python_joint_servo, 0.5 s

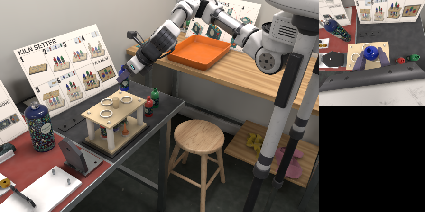R joints 3 109 -85 119 -113 91 98, 593 406 1047, 63 22 -75, 33 -94 0, 35. Torso joints 634. Camera -136 999 1564, 56 -60 -57, -72 -69 3
arm.servo_j([0.047, 1.897, -1.486, 2.073, -1.966, 1.584, 1.717])
arm.gripper.move(0.035)
torso.move(0.634)

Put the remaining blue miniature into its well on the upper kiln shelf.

arm.servo_j([-0.149, 1.808, -1.565, 1.887, -2.078, 1.477, 1.571])
arm.gripper.move(0.000)
